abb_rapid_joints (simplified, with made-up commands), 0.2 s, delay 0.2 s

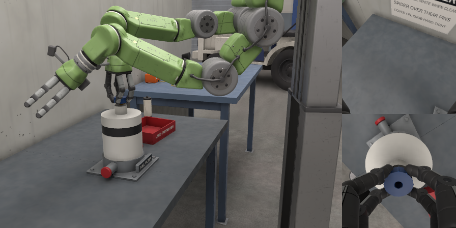R joints -32 15 62 24 137 124 -148, 522 83 246, 0 0 -100, 73 -68 0, 15, tips 19 -15 144, 18 16 145, -18 16 145, -18 -17 145. L joints 12 3 26 88 22 -79 112, 671 326 293, 75 16 -65, 21 -98 0, 126, tips 18 101 127, 18 -101 129, -18 -101 129, -18 101 129. Torso joints 824. Base. Camera 201 1182 524, 13 -95 -28, -99 -13 -1
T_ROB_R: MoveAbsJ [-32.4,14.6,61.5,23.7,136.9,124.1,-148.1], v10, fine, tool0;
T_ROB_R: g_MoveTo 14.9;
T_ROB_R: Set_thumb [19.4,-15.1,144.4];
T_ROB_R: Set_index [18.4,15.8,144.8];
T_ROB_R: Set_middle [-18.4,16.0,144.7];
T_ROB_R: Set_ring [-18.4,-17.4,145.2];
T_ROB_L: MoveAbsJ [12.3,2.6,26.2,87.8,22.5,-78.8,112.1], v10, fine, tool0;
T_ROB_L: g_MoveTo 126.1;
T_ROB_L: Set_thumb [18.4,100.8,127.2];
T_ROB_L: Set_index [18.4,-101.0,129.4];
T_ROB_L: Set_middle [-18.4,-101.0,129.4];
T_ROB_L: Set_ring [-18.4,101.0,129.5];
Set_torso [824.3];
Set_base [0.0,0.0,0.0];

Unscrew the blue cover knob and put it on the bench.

T_ROB_R: MoveAbsJ [-32.5,14.8,61.3,23.8,136.5,124.6,-146.6], v10, fine, tool0;
T_ROB_R: g_MoveTo 17.4;
T_ROB_R: Set_thumb [19.4,-16.2,144.5];
T_ROB_R: Set_index [18.4,16.9,144.9];
T_ROB_R: Set_middle [-18.4,17.9,144.9];
T_ROB_R: Set_ring [-18.4,-18.5,145.2];
T_ROB_L: Set_thumb [18.4,100.9,127.1];
T_ROB_L: Set_index [18.4,-101.9,128.6];
T_ROB_L: Set_middle [-18.4,-101.9,128.6];
T_ROB_L: Set_ring [-18.4,101.9,128.6];
Set_base [0.0,-0.1,0.0];
